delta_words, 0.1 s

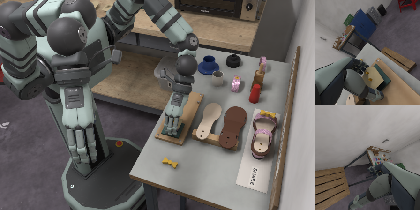R -160 463 377, -1 100 0, 11 0 -99, 81, tips 13 -10 103, 18 89 104, 3 90 105, -11 90 102. L 8 760 670, 0 100 -1, 40 0 92, 68, tips 12 1 105, 18 -80 106, 3 -80 105, -10 -80 102. Base. Camera 1721, -4 71 71, 100 6 0

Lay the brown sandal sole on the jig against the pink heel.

R right 0 L up 6 open 6t500504500i500496500m500496500r500496500 B500500500
